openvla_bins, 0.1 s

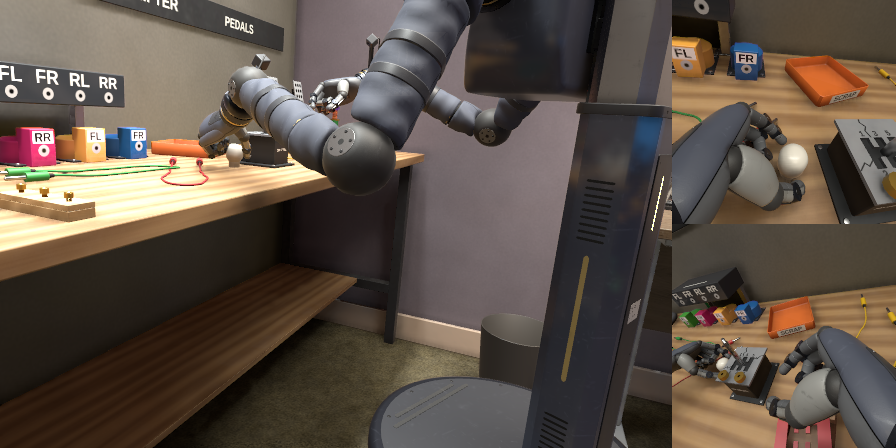R -35 -290 1196, -37 71 -61, -92 -15 37, 17, tips 15 25 125, 15 69 125, 6 44 74, -10 40 66, -21 39 60. L -220 -153 1029, 13 54 83, 97 12 -23, 31, tips 15 -15 124, 15 -78 126, 6 -43 74, -10 -41 63, -21 -39 59. Base. Camera 882, 7 -97 -22

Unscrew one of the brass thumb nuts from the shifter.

128 128 128 128 128 128 44 128 128 128 128 128 128 128 128 128 128 128 128 128 128 128 128 125 127 128 128 128 82 128 128 128 128 128 128 128 128 128 128 128 129 128 128 128 128 128 128
